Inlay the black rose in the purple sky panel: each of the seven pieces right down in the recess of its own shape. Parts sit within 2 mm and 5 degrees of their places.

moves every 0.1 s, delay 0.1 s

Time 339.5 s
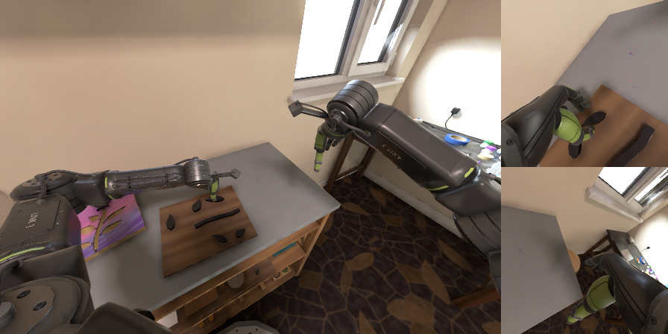C540 R553578354501600499532500595096t515488623i521606624m504606625r487607622l472604602e596558282 L466625358500600500513500401035t515478624i524428625m506428625r490460566l479461559e397571305

L501501498
hold
hold
L500503500501499501500
L500507501502499501500
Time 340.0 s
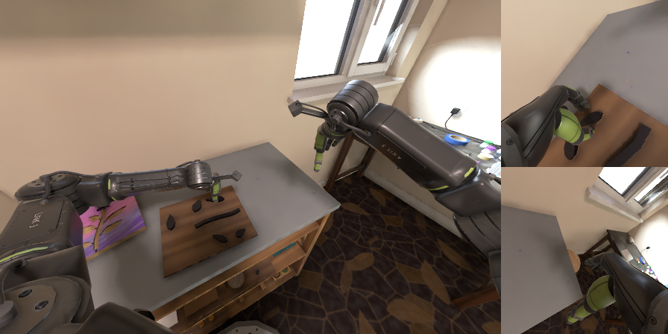C540 R553578354501600499532500595096t515488623i521606624m504606625r487607622l472604602e596558282 L466627358501600500512500401035t515478624i524428625m506428625r490460566l479461559e397572305

L500509500
L500507499t500494500i500506500m500505500
L500505499t500488500i500512500m500512500
L501503499t500489500i500512500
L501501499t500496499i500502499m500502499r500500499
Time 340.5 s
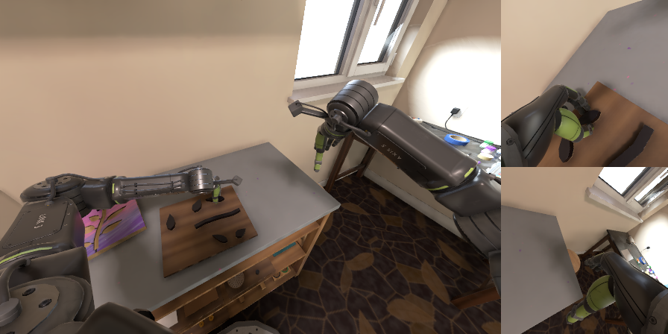C540 R553578354501600499532500595096t515488623i521606624m504606625r487607622l472604602e597558282 L466631359500600502513502401020t515471624i524436626m506436625r490460566l479461559e398573305

Lt501492497i499503498m500502498r500500498l500500498
Lt502486496i499505498m500504498r500500497
Lm500505498r500500497l501500497
Li499507498m500506498r500500497
Lr500500497l501499497
